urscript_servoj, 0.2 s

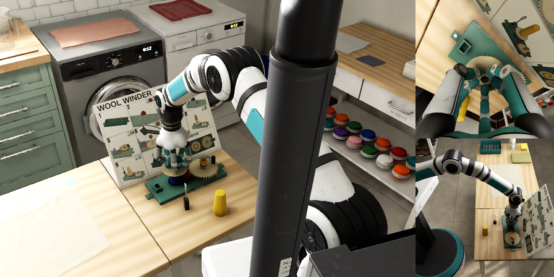R joints -14 61 68 0 50 98, 707 160 100, 0 0 -100, 11 -99 0, 24, tips 0 -19 146, 17 -6 146, 12 17 146, -12 17 146, -18 -6 147. Torso joints 759. Base. Camera -314 341 960, 77 -23 -59, -28 -96 0
servoj([-0.2414, 1.0695, 1.1934, -0.0020, 0.8782, 1.7079])
rq_move(216)
set_thumb([0.000, -0.019, 0.146])
set_index([0.017, -0.006, 0.146])
set_middle([0.012, 0.017, 0.146])
set_ring([-0.012, 0.017, 0.146])
set_little([-0.018, -0.006, 0.147])
set_torso([0.759])
set_base([0.000, 0.000, 0.0000])

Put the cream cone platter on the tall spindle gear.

servoj([-0.2410, 1.0796, 1.1892, -0.0018, 0.8716, 1.7074])
rq_move(240)
set_thumb([0.000, -0.006, 0.140])
set_index([0.000, 0.000, 0.136])
set_middle([0.003, 0.002, 0.137])
set_ring([-0.004, 0.001, 0.136])
set_little([0.001, 0.001, 0.136])
